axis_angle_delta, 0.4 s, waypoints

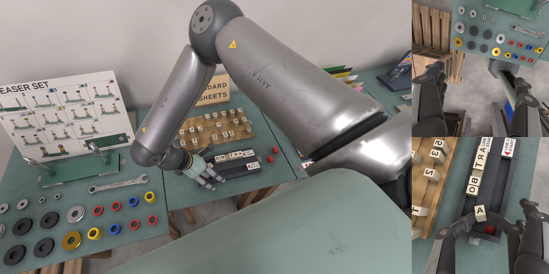R 391 -145 865, 6 -51 -86, -99 -15 1, 13, tips 0 -15 144, 23 78 145, 0 16 146, -23 78 145. L 347 445 1176, 0 0 -100, 0 -100 0, 126, tips 0 76 145, 23 -74 147, 0 -74 147, -23 -74 147. Base. Head -23 56. Camera 119 -25 1509, 51 -22 -83, -39 -92 0

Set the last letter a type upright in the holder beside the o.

right position: -0.2 0.6 -0.5; rotation: 0.29 0.80 0.52 0.1; gripper: 0.0; thumb: 0.0 0.9 -0.4; index: 0.0 0.0 0.0; middle: 0.0 -1.4 -0.5; ring: 0.0 0.0 0.0
left position: 0.0 0.0 0.0; rotation: 0.51 -0.76 -0.40 0.1
base: 0.0 0.0 0.0
head: 0.2 0.0
